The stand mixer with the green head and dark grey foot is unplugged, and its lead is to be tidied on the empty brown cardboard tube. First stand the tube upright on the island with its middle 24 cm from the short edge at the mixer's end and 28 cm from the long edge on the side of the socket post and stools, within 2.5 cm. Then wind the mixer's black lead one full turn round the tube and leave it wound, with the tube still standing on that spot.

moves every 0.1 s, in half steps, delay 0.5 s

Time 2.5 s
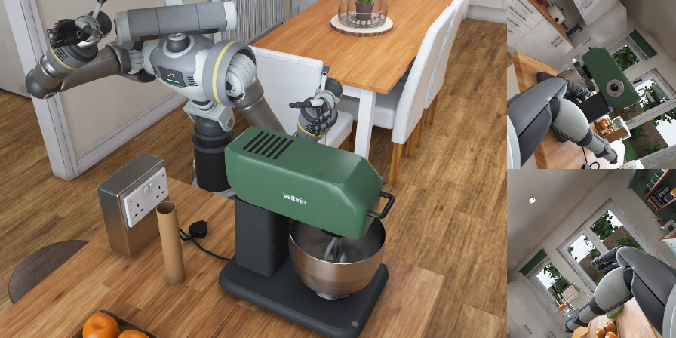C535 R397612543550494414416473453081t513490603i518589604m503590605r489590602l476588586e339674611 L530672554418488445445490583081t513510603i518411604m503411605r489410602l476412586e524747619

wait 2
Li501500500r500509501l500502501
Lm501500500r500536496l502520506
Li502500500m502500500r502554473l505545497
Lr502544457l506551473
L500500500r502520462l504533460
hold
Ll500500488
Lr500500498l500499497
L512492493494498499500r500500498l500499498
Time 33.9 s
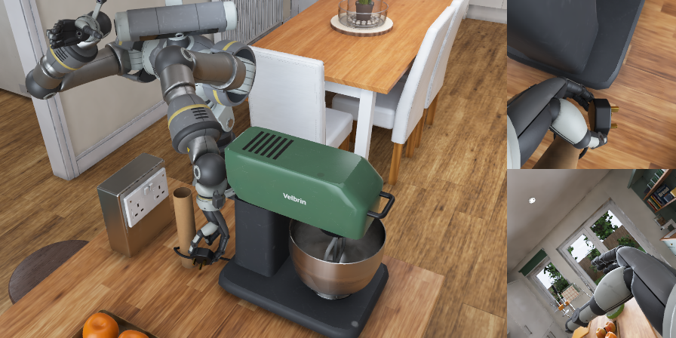C535 R397612543550494414416473453081t513490603i518589604m503590605r489590602l476588586e339674611 L469717471448565445435428476041t509489604i520436606m505435606r491464547l482465543e450633555

L504504509496480501500e492498506
Lt503474495m500513496e496502501
hold
hold
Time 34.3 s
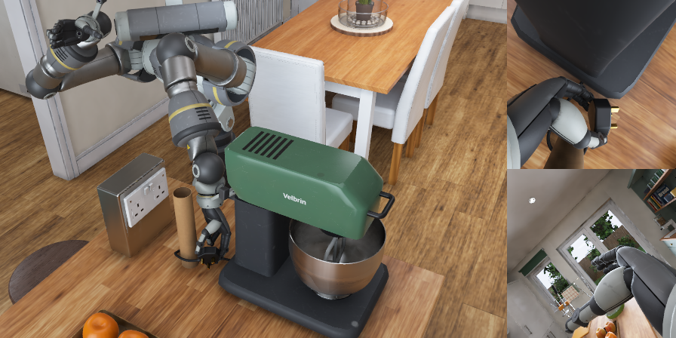C535 R397612543550494414416473453081t513490603i518589604m503590605r489590602l476588586e339675611 L472721475465558426443424468041t509489604i520436606m505435606r491464547l482465543e450629558

L500498500500500500500
L501498502500498500500
L503500505498486500500
L504504507496472499500e465516510
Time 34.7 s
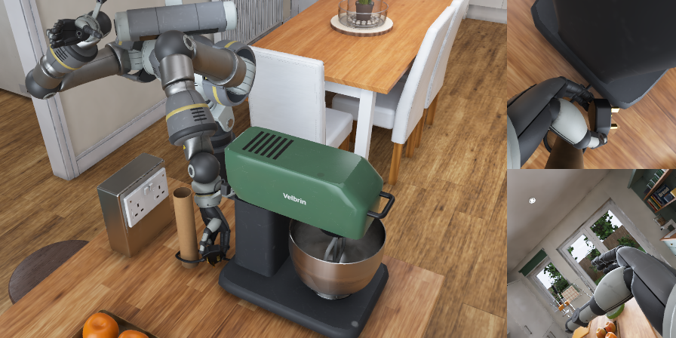C535 R397612543550494414416473453081t513490603i518589604m503590605r489590602l476588586e339675611 L472721476474555421448423463041t510489604i520436606m506435606r491464547l482465543e449629559

L506504510496464501500e462518511
L508500510497464503500e466516512
L507502512497464505500e473516508
L508502510499464506500e482512506
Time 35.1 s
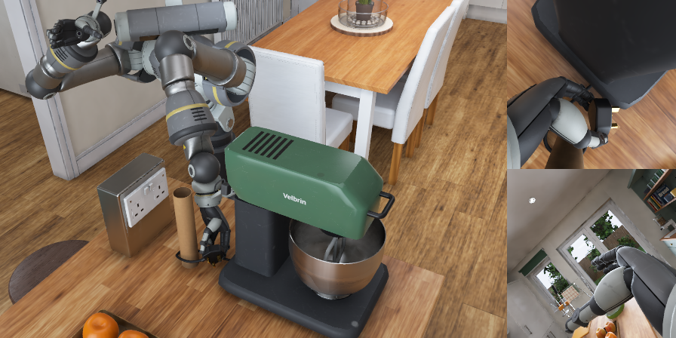C535 R397612543550494414416473453081t513490603i518589604m503590605r489590602l476588586e339675610 L473721477474555421448423463041t510489605i520436606m506435606r491464547l482465543e449629559

L510506511498466508500e489508503
L512506511497466512500e499504498
L514508516499466512500e500502498
L514508516501468511500e503502497
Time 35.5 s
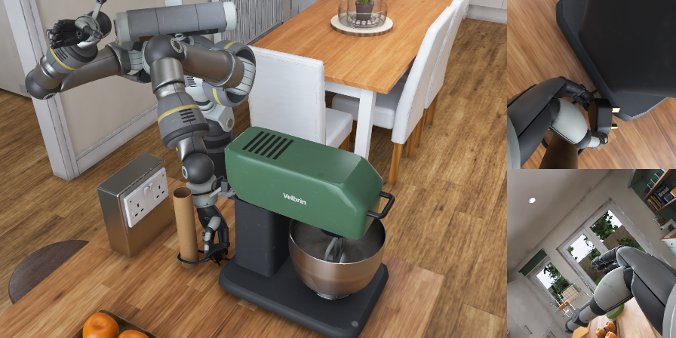C535 R397612543550494414416473453081t513490603i518589604m503590605r489590602l476588586e339674610 L475722479496553415461421453041t510489605i520436606m506435605r491464547l482465543e440633562

L515510522511472507500e499508496
L516512527517474504500e500510494
L516512527514472503500e501506494
L514502518501468504500e505498497
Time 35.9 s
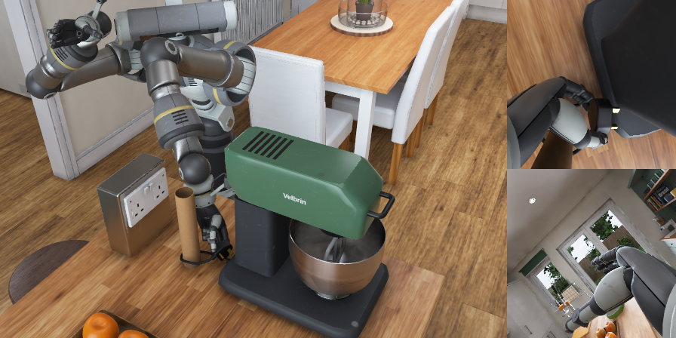C535 R397612543550494414416473453081t513490603i518589604m503590605r489590602l476588586e339675611 L477723481515552416481418446041t510489605i520436606m506435605r491464547l482465543e439634561

L510498517496466507500e511490499
L504498517493468511500e514484502
L496500516494472517500e527476499
L491500512496476524500e547464495
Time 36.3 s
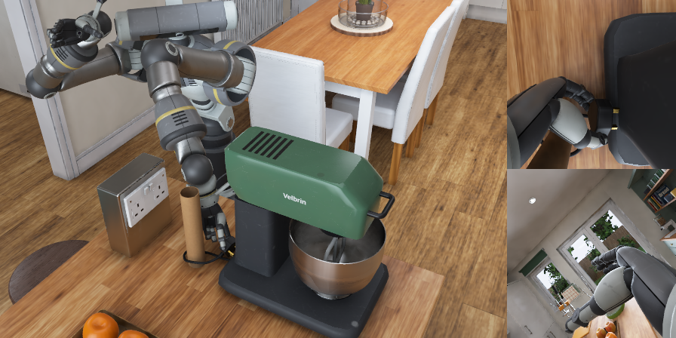C535 R397612543550494414416473453081t513490603i518589604m503590605r489590602l476588586e339675611 L481725487529559425498422437041t510490605i520437606m506436605r491464547l482465543e440635560

L490500508498480531500e555464493
L488500505498484532500
L491500504498488532500e549476494
L493502502500490531500e542488490
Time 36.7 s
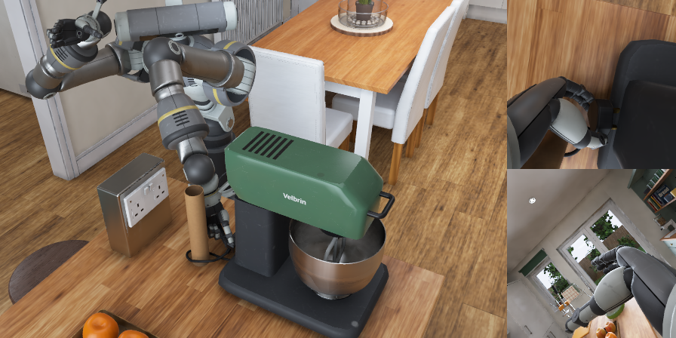C535 R397612543550494414416473453081t513490603i518589604m503590605r489590602l476588586e339674611 L483725490543559432518421442041t510490605i520437606m506436605r491464547l482465543e443631560

L494502499501494521500
hold
hold
hold
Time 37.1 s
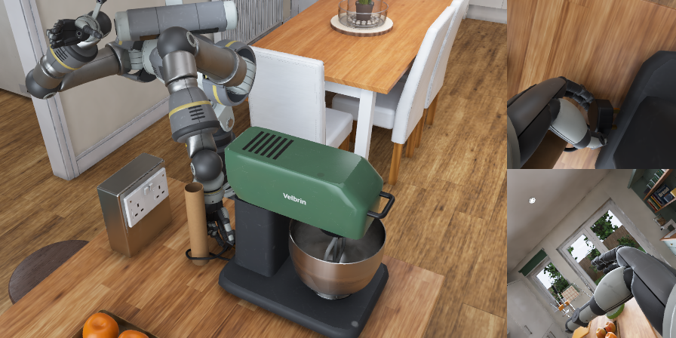C535 R397612543550494414416473453081t513490603i518589604m503590605r489590602l476588586e339675611 L481725492538567437544427448041t509490605i520437606m506436605r491464547l482465543e455625559

Lt504473495
hold
hold
hold
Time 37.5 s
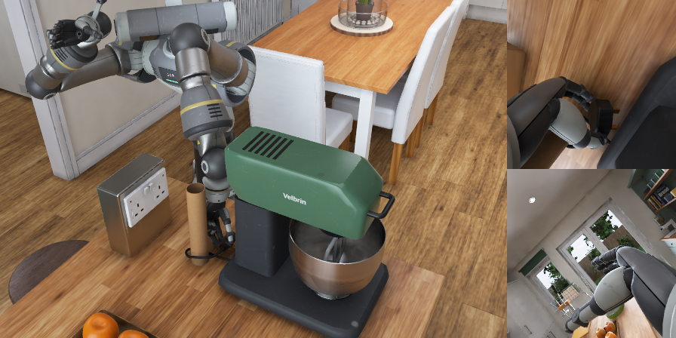C535 R397612543550494414416473453081t513490603i518589604m503590605r489590602l476588586e339675610 L480726492531572438555433450041t509490605i520437606m506436605r491464547l482465543e459624558

hold
hold
hold
hold
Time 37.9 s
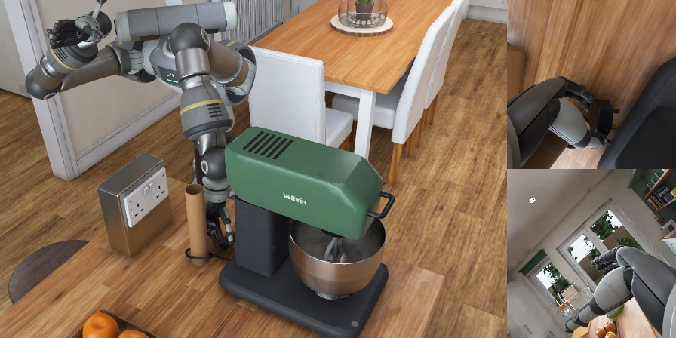C535 R397612543550494414416473453081t513490603i518589604m503590605r489590602l476588586e339675611 L480726492531572438554433450041t509490605i520437606m506436605r491464547l482465543e459624558

L498502501500496515500e516498496
L494504500499492529500t505473494e535494492
L494504500499492535500e546496489
L494502500499494535500e546498489
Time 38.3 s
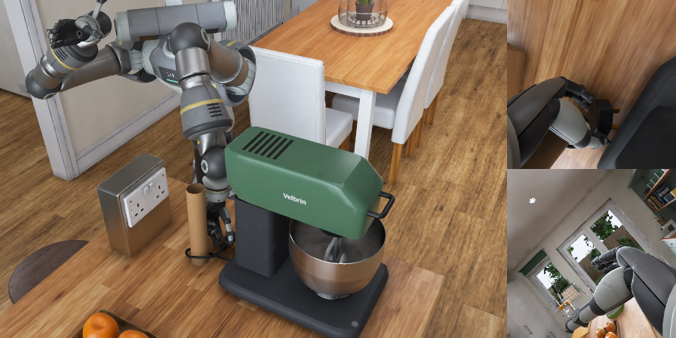C535 R397612543550494414416473453081t513490603i518589604m503590605r489590602l476588586e339675611 L480726492531572438554433450041t509490605i520437606m506436605r491464547l482465543e459624558

L494502499497496534500e546500489
L494504499495496536500e547504487
L494506499493498535500e547506487
L494504499493500535500e547508485
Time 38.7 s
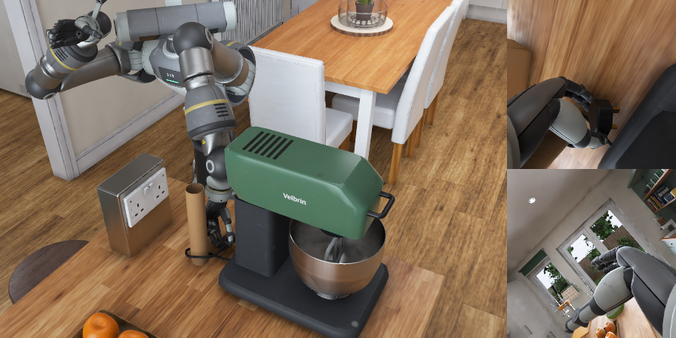C535 R397612543550494414416473453081t513490603i518589604m503590605r489590602l476588586e339675610 L478727493524575439565441452041t510490605i520436606m506436605r491464547l482465543e465623557

L496504501493502535500e547516485
L496508499492504533500e542524482
L495510497490504532500t502474494e539524483
L494506499488504530500e531526483
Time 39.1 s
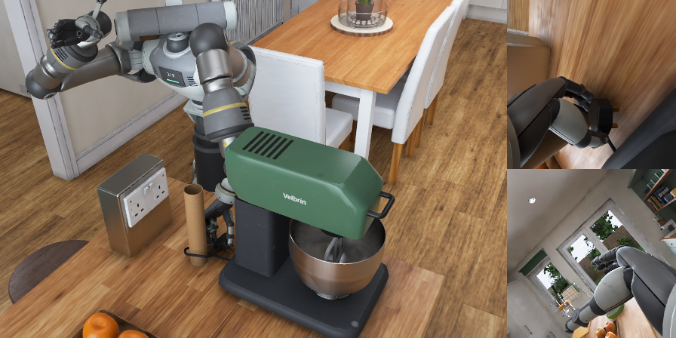C535 R397612543550494414416473453081t513490603i518589604m503590605r489590602l476588586e339675610 L476728492505578437580459456041t511489605i520436606m506436605r491464547l482465543e475624554

L498504500493502519500
hold
L498502500
hold
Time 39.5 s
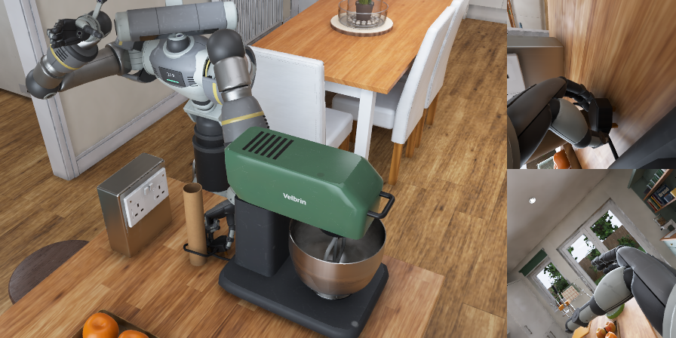C535 R397612543550494414416473453081t513490603i518589604m503590605r489590602l476588586e339674611 L475729492484572433587479456041t511489605i520436606m506436605r491464547l482465543e485628550

hold
hold
hold
L500500500
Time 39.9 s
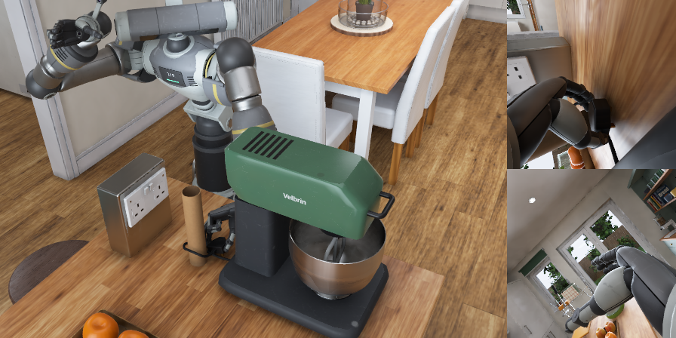C535 R397612543550494414416473453081t513490603i518589604m503590605r489590602l476588586e339675611 L474729491475567430589487456041t510490604i520436605m506436605r491464547l482465543e487630549

hold
hold
hold
L500500500
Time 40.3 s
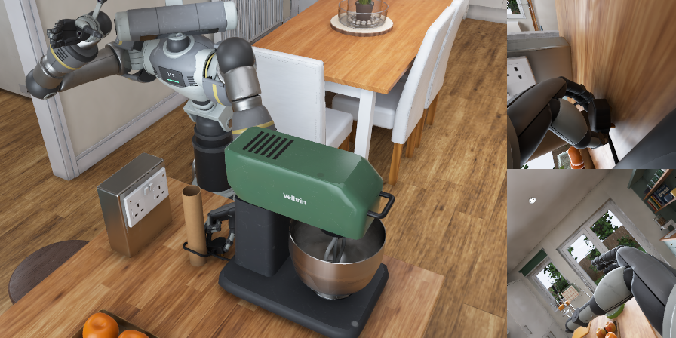C535 R397612543550494414416473453081t513490603i518589604m503590605r489590602l476588586e339675611 L474729492475567430589487456041t510490604i520437605m506436605r491464547l482465543e487630549

hold
hold
hold
Lt503475495i498510498m499511497
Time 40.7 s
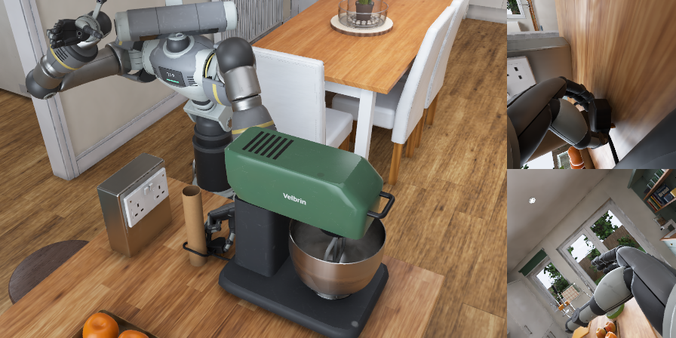C535 R397612543550494414416473453081t513490603i518589604m503590605r489590602l476588586e339675611 L474729492475567430589487456041t510490604i520437605m506436605r491464547l482465543e487630549

Lt502488499i499505500m500506499
Lt500501500i501500500m501500500
Li501500500m500499500
Li500499500
Lt500500499m500499500
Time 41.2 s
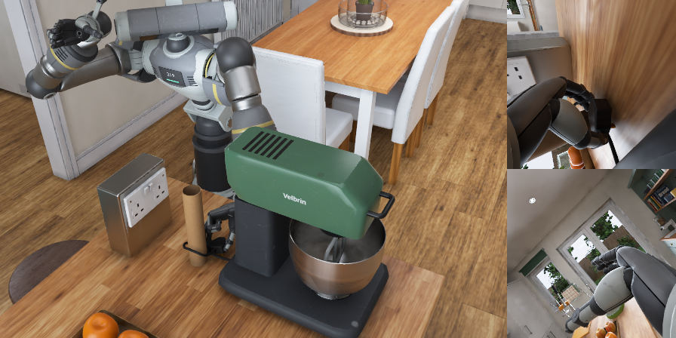C535 R397612543550494414416473453081t513490603i518589604m503590605r489590602l476588586e339675611 L474729492475567430589487456041t510490604i520436605m506436605r491464547l482465543e487630549

Lt500501500i500498500m500499500
Lt500504500i500494500m500495500r500500501l500500501
Lt501506500i500491499m500492499r500502503
Lt502504500m500493500r500501502l500502504
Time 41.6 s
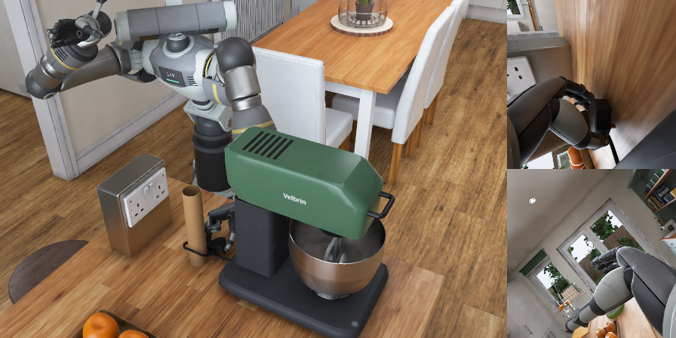C535 R397612543550494414416473453081t513490603i518589604m503590605r489590602l476588586e339675611 L474729492475567430589487456045t510492604i521435606m506434606r491464547l482465543e487630549

Lt502501500r500501505l500501503
Lm499498500l501502503
Lt501499500m499500499r500500502l501501502
L501496504t501501501i499498501m500498500r500500502l501501502
